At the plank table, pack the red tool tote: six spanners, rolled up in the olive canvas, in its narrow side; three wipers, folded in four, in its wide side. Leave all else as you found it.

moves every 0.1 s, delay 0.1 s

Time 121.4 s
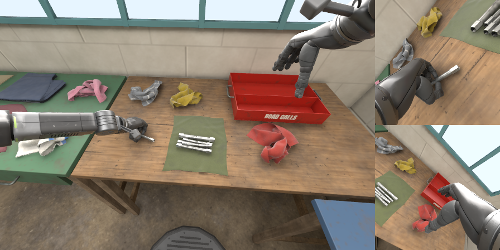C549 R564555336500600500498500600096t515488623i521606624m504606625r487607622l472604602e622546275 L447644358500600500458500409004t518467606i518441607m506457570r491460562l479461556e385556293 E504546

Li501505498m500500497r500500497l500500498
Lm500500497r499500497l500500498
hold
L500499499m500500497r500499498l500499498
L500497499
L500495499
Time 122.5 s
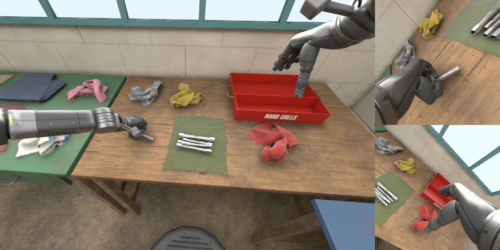C549 R564555336500600500498500600096t515488623i521606624m504606625r487607622l472604602e623546274 L447641358500600500458500409003t518466606i518441607m506456563r490459557l478459552e384554292 E504546

L511481499
L514480498
L519482497500499500500e507491507
L524484496500498500500e510493510
L531489495500496500500e516497515
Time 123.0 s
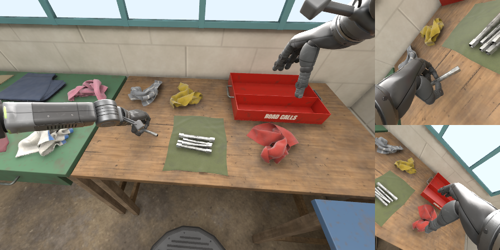C549 R564555336500600500498500600096t515488623i521606624m504606625r487607622l472604602e623546275 L454632358500600500458500409003t518466606i518442608m506455562r490458556l478458551e386550294 E504546

L536493495500495500500
L540495494500495500500
L542497493500494500500
L543496494500493500500e532504523
L544497493500493500500e535503523
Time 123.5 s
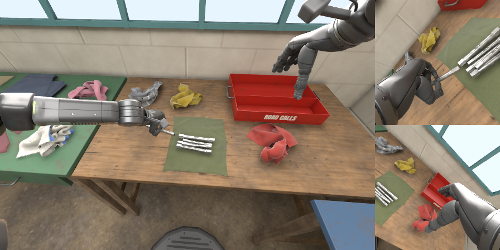C549 R564556336500600500498500600096t515488623i521606624m504606625r487607622l472604602e623546274 L472630356500600500466500406003t518466606i518442608m506455562r490458556l478458551e396552303 E504546

L544497494500494500500e536503521
L543498493500494500500e538504519
L541498494500494500500e537505516
L537501493500495500500e535507513
L531503494e531506510
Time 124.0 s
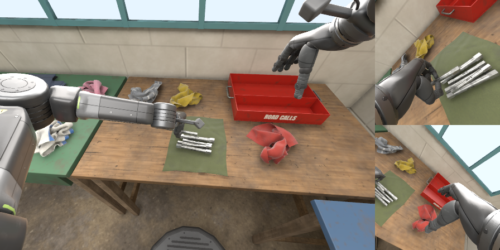C549 R564556336500600500498500600096t515488623i521606624m504606625r487607622l472604602e622546274 L495629352500600500477500403003t518466606i518442608m506455562r490458556l478458551e416554313 E504546

L526506495501498499500e528505508
L520507496e521507505
L514507496
L509505497500500500500
L505503498
